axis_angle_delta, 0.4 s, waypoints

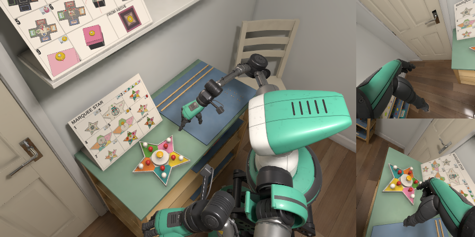R 414 -168 174, 3 -1 -100, 82 57 2, 63, tips 15 -6 124, 15 99 126, 6 44 74, -10 40 66, -21 39 60. L 382 371 427, 0 0 -100, -99 -16 0, 96, tips 15 12 123, 21 -106 124, 4 -106 125, -13 -107 122, -28 -104 102. Base. Camera 317 569 1158, 13 -61 -78, -98 -20 0

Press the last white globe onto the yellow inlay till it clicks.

right position: -2.9 -11.4 1.4; rotation: 0.02 0.05 -1.00 27.6; thumb: 0.0 0.0 0.0; index: 0.0 0.0 0.0; middle: 0.0 0.0 -0.1; ring: 0.0 0.0 0.0; little: 0.0 0.0 0.0
left position: 0.0 0.0 0.0; rotation: 0.92 -0.36 0.15 0.1
base: 0.0 0.0 0.0
